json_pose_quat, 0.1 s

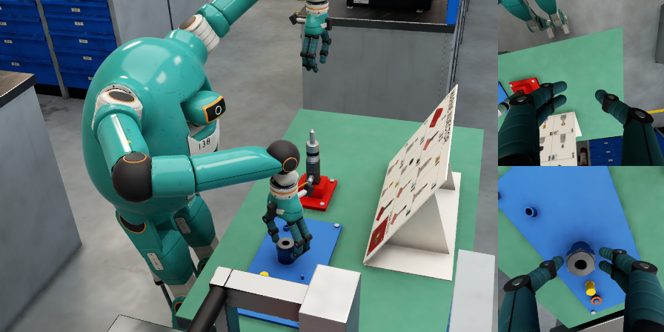R 460 -307 953, 0 -1 -100, 88 -47 1, 53, tips 0 -35 145, 12 35 147, -12 35 147. L 394 232 1156, 0 -1 -100, 25 97 -1, 42, tips 0 30 146, 12 -29 147, -12 -30 147. Base. Camera 787 -1260 1849, -32 76 -56, 94 34 -7
{"right": {"position": [0.460, -0.307, 0.953], "rotation": [0.006, 0.857, 0.516, -0.003], "gripper": 0.053, "thumb": [0.000, -0.035, 0.145], "index": [0.012, 0.035, 0.147], "middle": [-0.012, 0.035, 0.147]}, "left": {"position": [0.394, 0.232, 1.156], "rotation": [0.001, 0.128, 0.992, -0.003], "gripper": 0.042, "thumb": [0.000, 0.030, 0.146], "index": [0.012, -0.029, 0.147], "middle": [-0.012, -0.030, 0.147]}, "base": [0.000, 0.000, 0.000]}

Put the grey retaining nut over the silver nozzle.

{"right": {"gripper": 0.043, "thumb": [0.000, -0.030, 0.146], "index": [0.012, 0.030, 0.147], "middle": [-0.012, 0.030, 0.147]}, "left": {"index": [0.012, -0.028, 0.147]}}
